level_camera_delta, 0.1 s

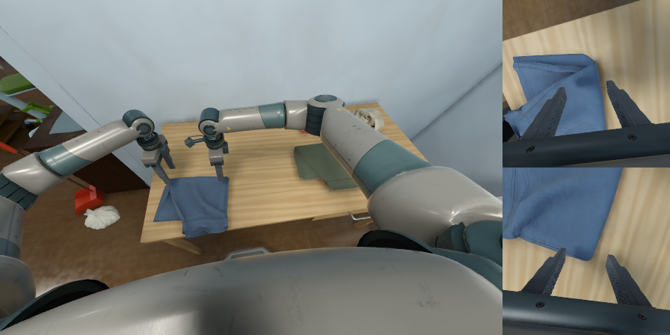R -134 628 382, -3 100 -9, -16 8 98, 70. L -354 631 369, 1 99 -13, -6 13 99, 70. Base. Head -9 57. Camera 1525, 0 84 54, 100 0 0

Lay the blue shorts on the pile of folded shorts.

R494499504494514494500 L494497505499503499500 B500500500
